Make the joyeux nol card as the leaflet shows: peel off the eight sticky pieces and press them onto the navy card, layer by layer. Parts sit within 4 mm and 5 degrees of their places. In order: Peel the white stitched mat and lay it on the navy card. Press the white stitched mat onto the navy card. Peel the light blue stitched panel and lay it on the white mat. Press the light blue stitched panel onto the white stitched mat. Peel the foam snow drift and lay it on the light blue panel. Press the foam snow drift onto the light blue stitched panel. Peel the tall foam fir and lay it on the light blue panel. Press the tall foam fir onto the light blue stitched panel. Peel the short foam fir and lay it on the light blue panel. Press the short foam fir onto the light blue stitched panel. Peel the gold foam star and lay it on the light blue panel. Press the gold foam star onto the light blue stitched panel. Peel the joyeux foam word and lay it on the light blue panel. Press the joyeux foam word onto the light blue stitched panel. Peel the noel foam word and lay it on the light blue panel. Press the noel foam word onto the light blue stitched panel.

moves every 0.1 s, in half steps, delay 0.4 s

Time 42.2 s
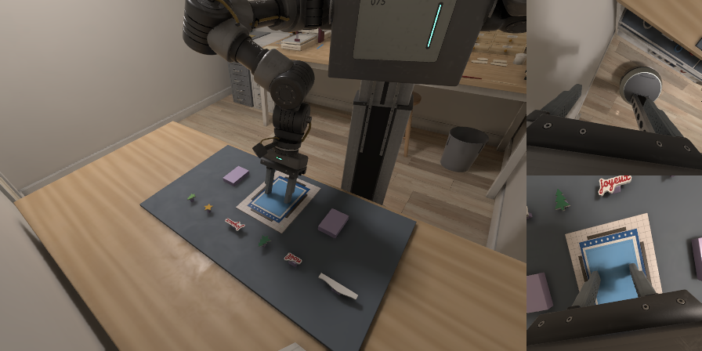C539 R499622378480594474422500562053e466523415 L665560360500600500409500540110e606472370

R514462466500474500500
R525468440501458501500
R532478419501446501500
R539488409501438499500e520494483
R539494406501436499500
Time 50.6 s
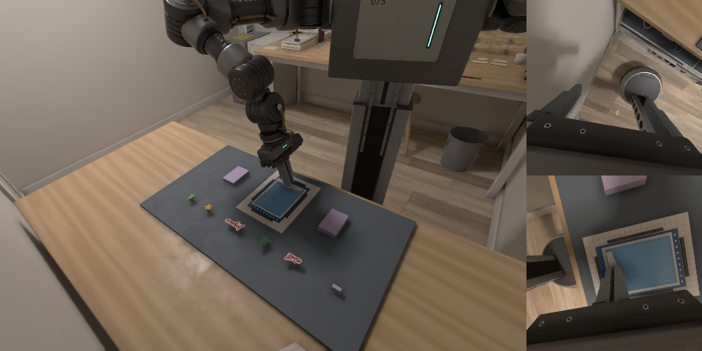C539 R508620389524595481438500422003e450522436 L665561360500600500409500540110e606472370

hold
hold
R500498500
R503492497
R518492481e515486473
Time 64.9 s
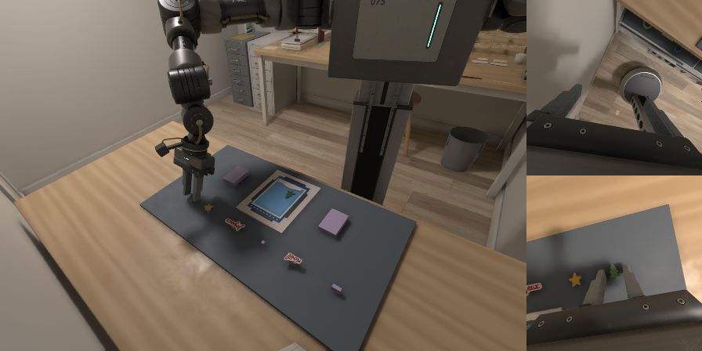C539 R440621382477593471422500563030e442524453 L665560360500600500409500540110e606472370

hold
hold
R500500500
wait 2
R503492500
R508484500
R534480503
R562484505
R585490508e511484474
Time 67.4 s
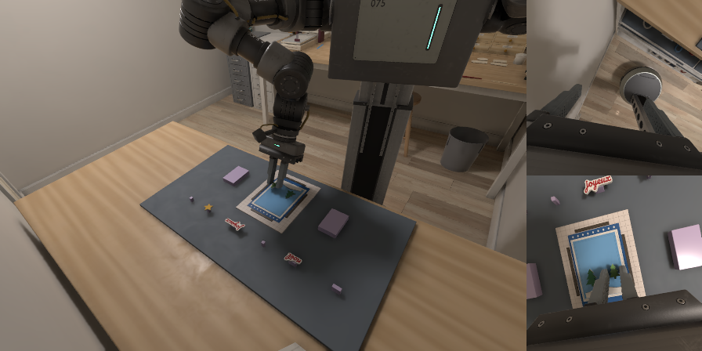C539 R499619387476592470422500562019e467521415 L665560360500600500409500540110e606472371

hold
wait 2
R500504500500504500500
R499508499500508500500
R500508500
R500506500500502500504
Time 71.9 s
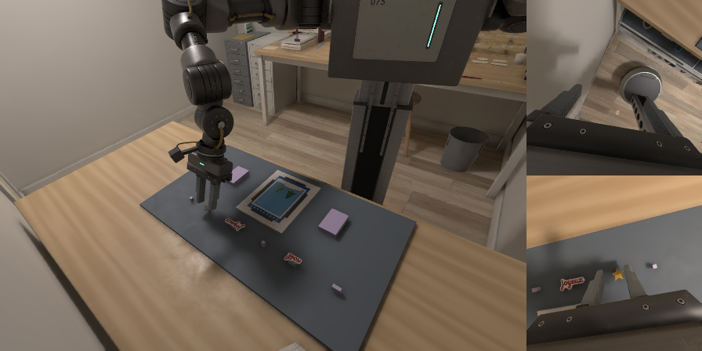C539 R452617368477593470422500562035e449521438 L665561360500600500409500540110e606472370

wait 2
R499508501
R499516501
R497516503
R499512501
R500508500
R501508501
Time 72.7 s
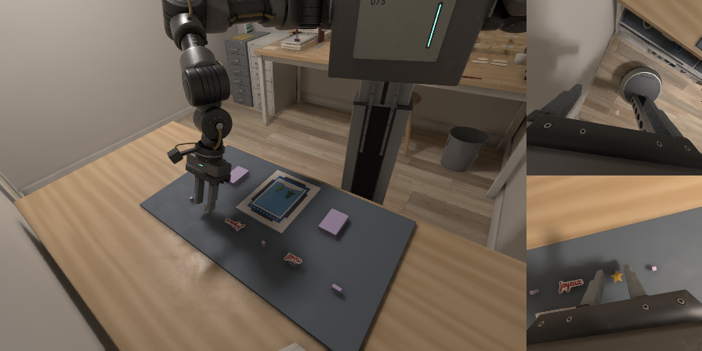C539 R452618368477593470422500562035e449522438 L665560360500600500409500540110e606472370

hold
hold
hold
R501500499501502499487
hold
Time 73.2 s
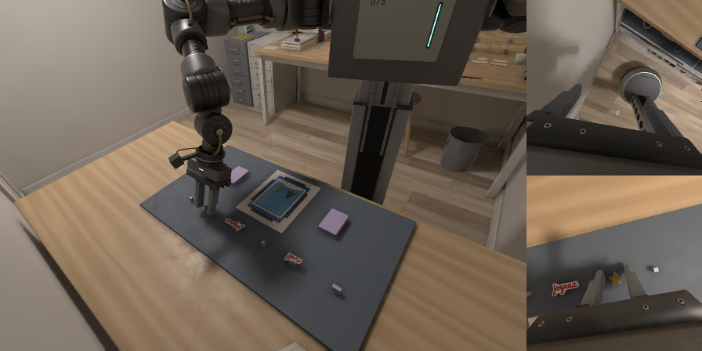C539 R452621369477593470422500562035e449523438 L665560360500600500409500540110e606472370

R500500500500500500500
hold
hold
hold
R503490500
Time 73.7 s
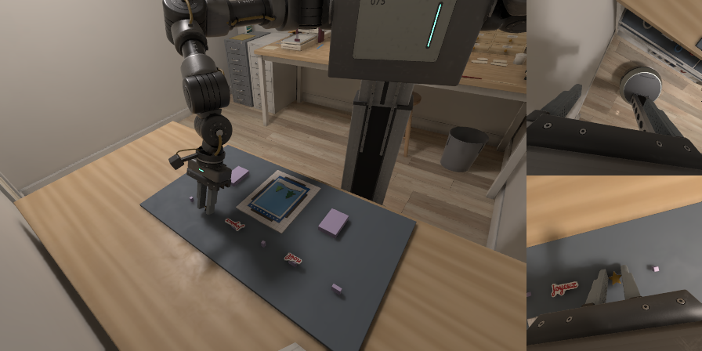C539 R452621369477593471422500563024e449523438 L665560360500600500409500540110e606472370

R508482500
R533480501
R562484502
R585488502
R595494501e529488456
R598498503
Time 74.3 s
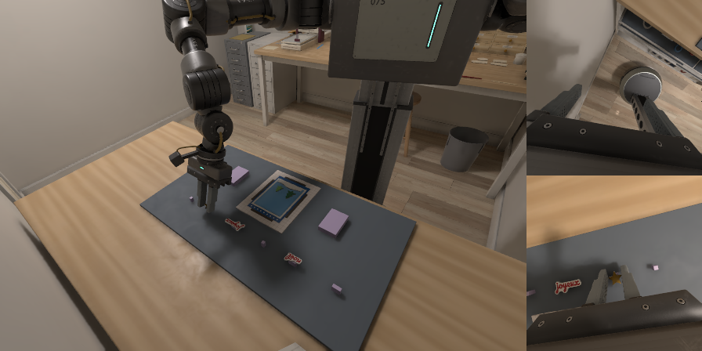C539 R453619369477593471422500563024e449522438 L665560360500600500409500540110e606472370

R598500503
R599502505
R598502503
R588508502500498500500
R575514504e550508449
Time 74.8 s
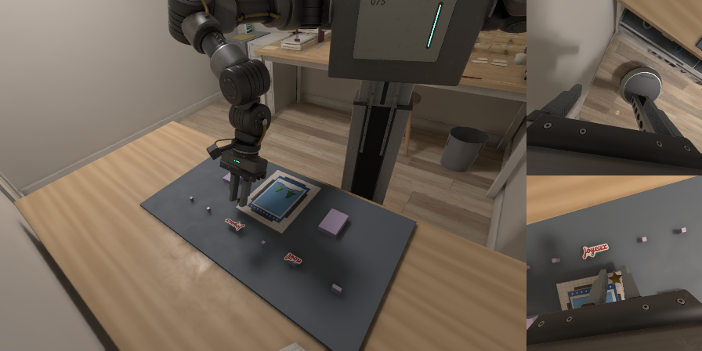C539 R479617370477593470422500563024e457520426 L665561360500600500409500540110e606472370

R552516504e539504463
R534512503e527506476
R517506503
hold
hold
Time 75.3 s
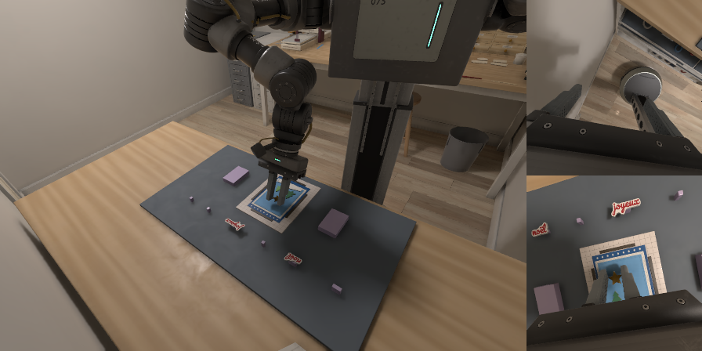C539 R499619371477593470422500562024e469521413 L665561360500600500409500540110e606472370

hold
hold
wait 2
R499504499500502500500
R499508499500504500500
R500510500500504500500
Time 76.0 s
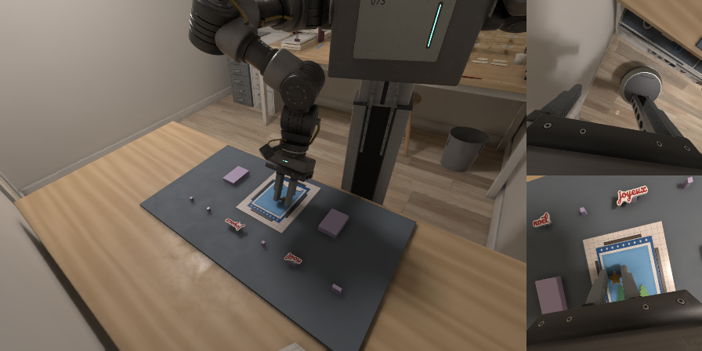C539 R502620371477593470421500562024e471522411 L665561360500600500409500540110e606472370

R501506501500502500504
R501504501
hold
R500500500
hold
hold
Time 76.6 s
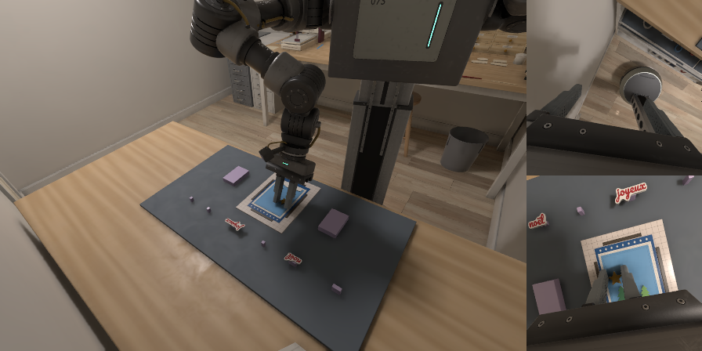C539 R501621371476593471423500564024e471523411 L665561360500600500409500540110e606472370

R500494500
R500488500500500500478
R500488500
R501492501
R503498503
hold
R501502501
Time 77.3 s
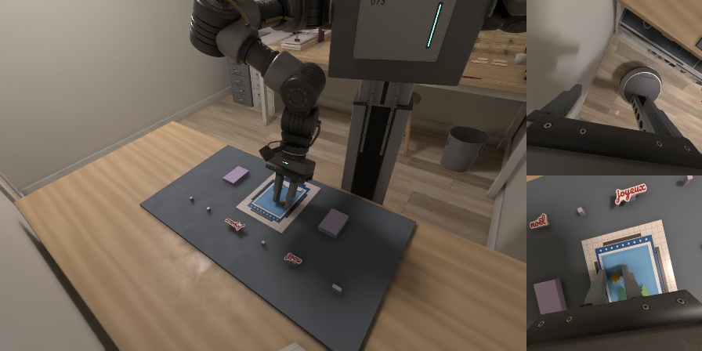C539 R502620371476593471423500564028e471522411 L665561360500600500409500540110e606472370

R501504501
R500508503
R500512503
R500510500
hold
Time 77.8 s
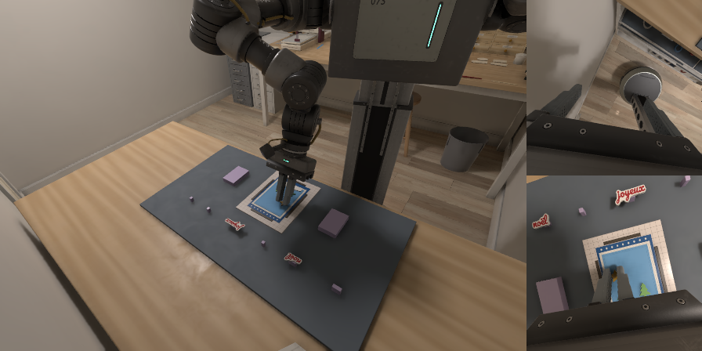C539 R502620371476593471423500564002e472522411 L665561360500600500409500540110e606472370

hold
hold
R497490500503496500500
R494476497503490500531
R486468492506476500500
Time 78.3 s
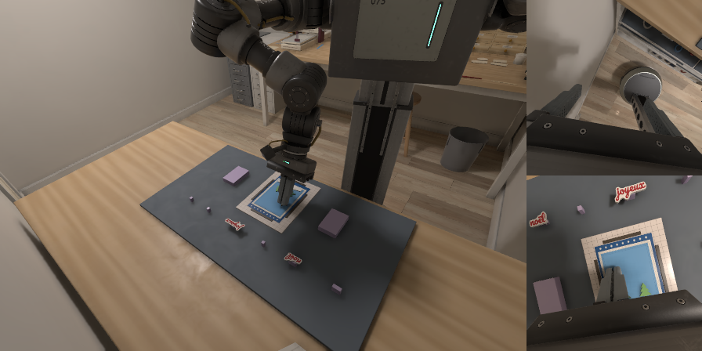C539 R502621371476593471423500564002e472523410 L665560361500600500409500540110e606472370

R477472486511460500500
R467480479516448501500
R462490476516442501500
R462496476517438500500e478486526
R462500476518438501500
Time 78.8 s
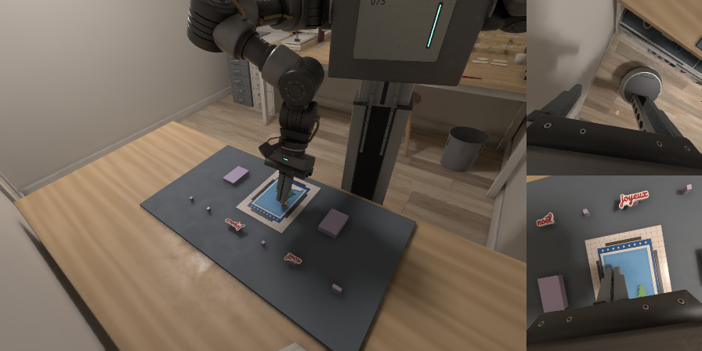C539 R500616370480594471416498554009e467519415 L665561360500600500409500540110e606472370

R460498478517438503500
R462500479516438501500
R459500479517438500500
R460502478517436500500
R460500478517438503500
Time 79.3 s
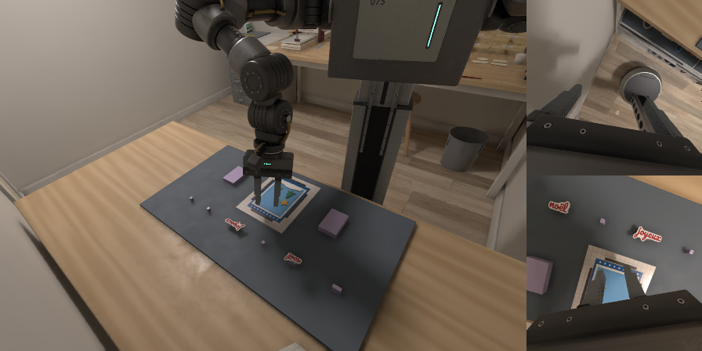C539 R491614364491597478401493508033e463516420 L665560360500600500409500540110e606472370

R459500479516440501500e527506473
R462506482514446503500e522524474
R466516489513454501500e521530476
R473516493508470500500
R482512496503486500500
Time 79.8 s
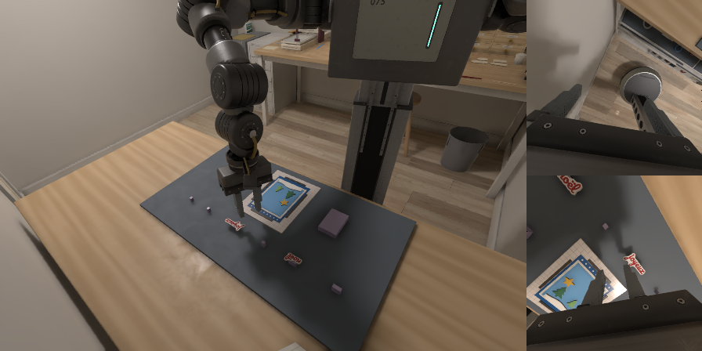C539 R480615358500600492415496447033e467515415 L665560360500600500409500540110e606472370

hold
hold
hold
hold
hold
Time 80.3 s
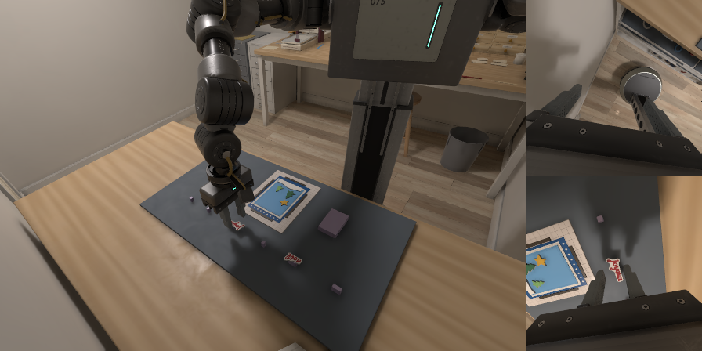C539 R473618356501600500434501425033e471520411 L665561360500600500409500540110e606472370

hold
R500500500
hold
R500500500
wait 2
R499506501
R499512501
R499514501e501520499
R500512500e500522500
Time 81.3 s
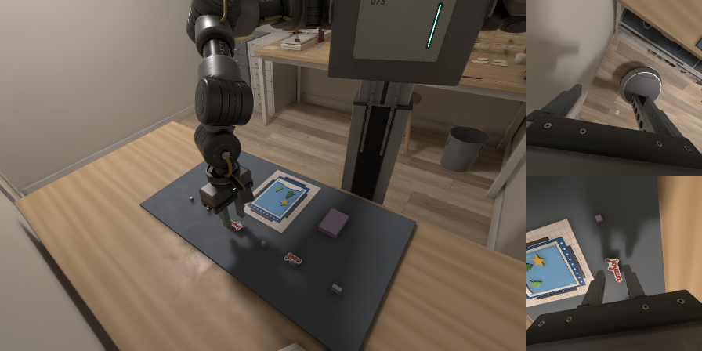C539 R472618355500600500434500425033e471520411 L665561360500600500409500540110e606472370

R499510501
R499506501
hold
R501500501501500501500
R500500500501500501487
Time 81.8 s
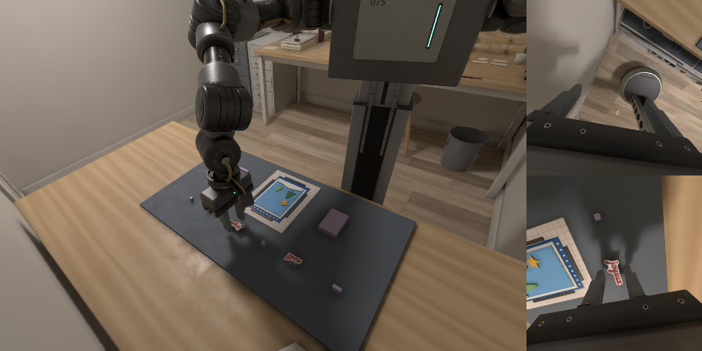C539 R472621356500600500434500425033e470524412 L665561360500600500409500540110e606472370

hold
R500500500
hold
hold
hold
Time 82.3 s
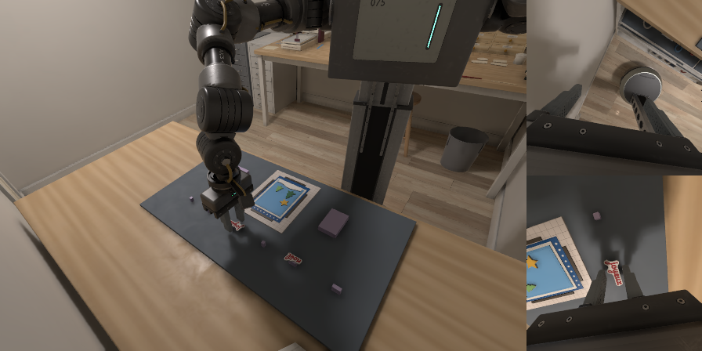C539 R472621356500600500434500425023e471524411 L665561360500600500409500540110e606472370

R503490500
R507484504
R526482517
R548486533
R567492546
R573498549
R568506547
